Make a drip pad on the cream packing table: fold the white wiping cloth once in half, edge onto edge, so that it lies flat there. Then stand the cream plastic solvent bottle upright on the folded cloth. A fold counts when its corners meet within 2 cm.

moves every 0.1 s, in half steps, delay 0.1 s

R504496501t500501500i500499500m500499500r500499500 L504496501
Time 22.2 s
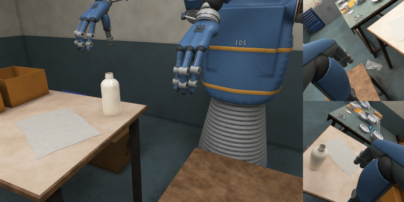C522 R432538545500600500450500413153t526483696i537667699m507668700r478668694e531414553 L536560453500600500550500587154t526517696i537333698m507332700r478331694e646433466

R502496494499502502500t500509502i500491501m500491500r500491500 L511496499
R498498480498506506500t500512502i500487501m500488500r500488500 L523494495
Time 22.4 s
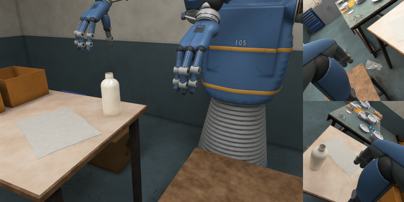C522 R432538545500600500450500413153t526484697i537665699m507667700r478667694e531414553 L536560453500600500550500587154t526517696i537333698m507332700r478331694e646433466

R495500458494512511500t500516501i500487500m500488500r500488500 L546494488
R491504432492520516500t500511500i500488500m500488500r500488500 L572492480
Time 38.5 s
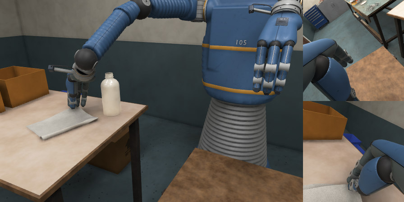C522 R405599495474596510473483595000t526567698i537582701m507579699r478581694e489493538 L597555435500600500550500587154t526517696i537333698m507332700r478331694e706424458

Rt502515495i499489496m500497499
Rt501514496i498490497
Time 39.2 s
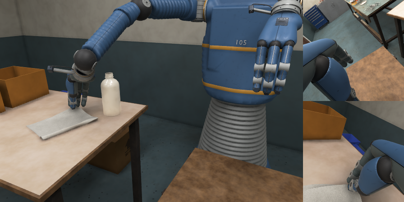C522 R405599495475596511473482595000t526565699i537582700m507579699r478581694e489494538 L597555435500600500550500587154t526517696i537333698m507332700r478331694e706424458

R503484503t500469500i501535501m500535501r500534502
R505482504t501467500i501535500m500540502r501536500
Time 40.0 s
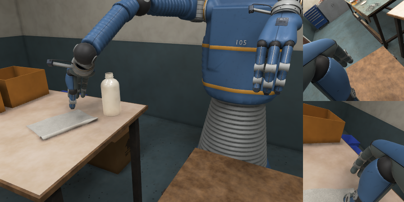C522 R405592496474596511473482595069t526527698i537622700m507623700r478624694e488487540 L597555435500600500550500587154t526517696i537333698m507332700r478331694e706424458

R501430549
R501448542
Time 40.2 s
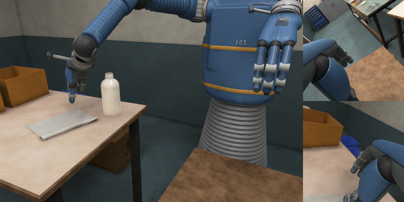C522 R405585499474596510473482595070t526527698i537623700m507623700r478624694e486480544 L597555435500600500550500587154t526517696i537333698m507332700r478331694e706424458

R501468528
R501482515
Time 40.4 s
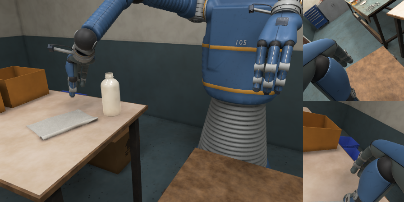C522 R405580502474596510473483595070t526527698i537623700m507623700r478624694e484474548 L597555436500600500550500587154t526517696i537333698m507332700r478331694e706424458

hold
hold
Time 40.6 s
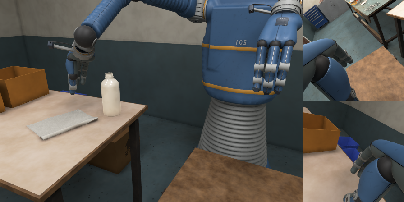C522 R405579504474596510473483595070t526527698i537623700m507623700r478624694e483473549 L597555435500600500550500587154t526517696i537333698m507332700r478331694e706424458

hold
hold
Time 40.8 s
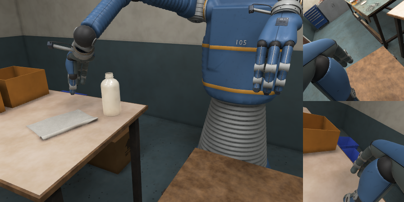C522 R405579504475596510473483595070t526527698i537623700m507623700r478624694e483473549 L597555435500600500550500587154t526517696i537333698m507332700r478331694e706424458

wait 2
R506494502
hold
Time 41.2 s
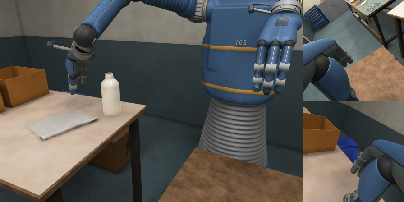C522 R405579504475596511473482595070t526527698i537623700m507623700r478624694e483473549 L597555435500600500550500587154t526517696i537333698m507332700r478331694e706424458

hold
R504494501
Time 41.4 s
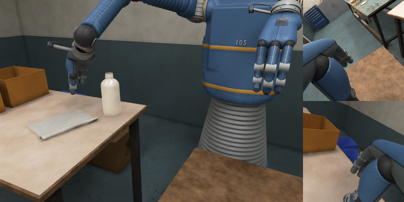C522 R405579504474596511473482595070t526527698i537623700m507623700r478624694e483473549 L597555435500600500550500587154t526517696i537333698m507332700r478331694e706424458

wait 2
R508494509497496503500t500495500i500505500m500504500r500505500
R515494520494492506500t500487500i500513500m500513500r500513500
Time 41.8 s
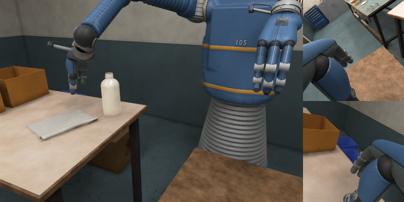C522 R405578504475596511473482595070t526527698i537623700m507623700r478624694e483473549 L597555435500600500550500587154t526517696i537333698m507332700r478331694e706424458

R522492537488486511500t500481500i500519500m500519500r500519500
R532492551483482513500
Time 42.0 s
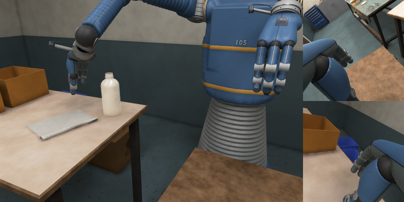C522 R405578505473596509472483594081t526522698i537629700m507628700r478630694e483470551 L597555435500600500550500587154t526517696i537333698m507332700r478331694e706424458

R537490559479478514500
R544492565476476515500
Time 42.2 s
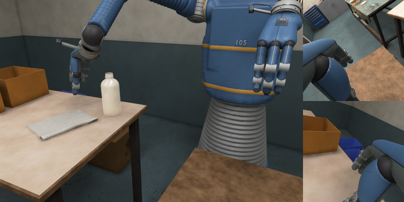C522 R407578508469595504468486594106t526509699i537641700m507641700r478642694e481463557 L597555435500600500550499587154t526517696i537333698m507332700r478331694e706424458

R546492570476474515500
R549496575473474517500
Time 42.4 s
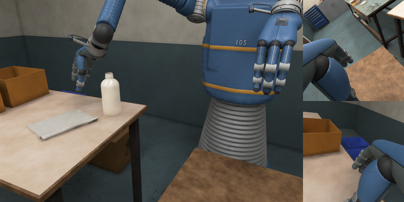C522 R409578512464593495461490592109t526507698i537642700m507643700r478644694e479455567 L597555436500600500550499587154t526517696i537333698m507332700r478331694e706424458

R550496580473472517500
R551496582473472517500
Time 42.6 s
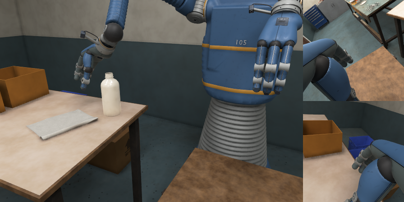C522 R413577517460590484454495589110t526507698i537643700m507643700r478644694e478449577 L597555435500600500550499587154t526517696i537333698m507332700r478331694e706424458

R551496582473470518500
R552496578473470518500
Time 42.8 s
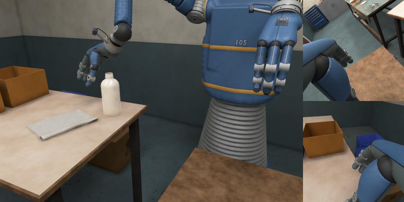C522 R416577523457586473447499585110t526507698i537643700m507643700r478644694e476445588 L597555435500600501550499587154t526517696i537333698m507332700r478331694e706424458

R552498572473470518500
R556500561473472518500
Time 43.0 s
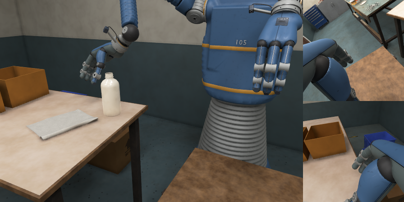C522 R420576529455581462439503579110t526507698i537643700m507643700r478644694e475443598 L597555435500600501550499587154t526517696i537333698m507332700r478331694e706424458

R559502545474472521500
R565504528472472520500
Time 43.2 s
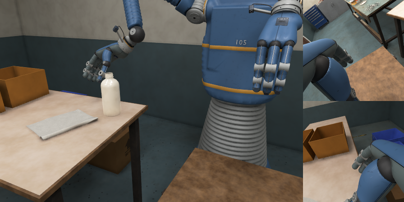C522 R424576534455575452432506573110t526507698i537643700m507643700r478644694e474444608 L597555436500600500550500587154t526517696i537333698m507332700r478331694e706424458

R570504512472470522500
R573504497472470522500
